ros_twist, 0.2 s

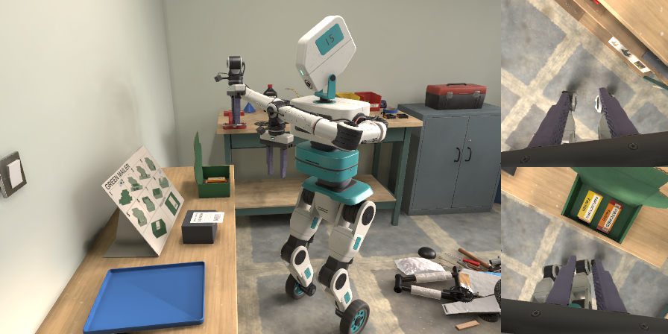R 336 -292 314, 10 11 -99, -34 -93 -14, 28. L 385 24 165, 0 0 -100, 18 -98 0, 50. Base. Camera 1304 971 698, -60 -72 -36, -76 65 -3

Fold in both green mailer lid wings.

right_twist: {linear: {x: 0.001, y: -0.004, z: 0.000}, angular: {x: 0.00, y: 0.00, z: 0.00}}
right_gripper: {position: 0.028}
left_twist: {linear: {x: 0.000, y: 0.000, z: 0.000}, angular: {x: 0.00, y: 0.00, z: 0.00}}
left_gripper: {position: 0.050}
cmd_vel: {linear: {x: 0.012, y: -0.005}, angular: {z: -0.61}}
